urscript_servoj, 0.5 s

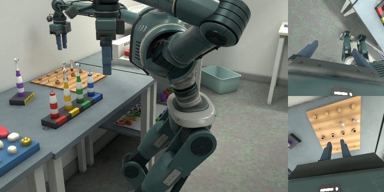R joints 95 63 -85 78 -90 99 44, 499 -440 978, 0 1 -100, -50 -87 0, 28. L joints 32 121 4 126 135 -102 34, 233 345 1138, 0 0 -100, 0 -100 0, 110. Torso joints 349. Base. Camera 199 1117 1381, -7 -91 -40, -100 8 1
servoj([1.6527, 1.1014, -1.4880, 1.3535, -1.5621, 1.7315, 0.7753]) # right
rq_move(189) # right
servoj([0.5503, 2.1081, 0.0762, 2.2070, 2.3589, -1.7766, 0.5867]) # left
rq_move(0) # left
set_torso([0.349])
set_base([0.000, 0.000, 0.0000])

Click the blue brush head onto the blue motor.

servoj([1.5111, 1.1011, -1.5142, 1.1890, -1.5968, 1.5618, 0.6074]) # right
servoj([0.5509, 2.1079, 0.0754, 2.2072, 2.3585, -1.7770, 0.5865]) # left
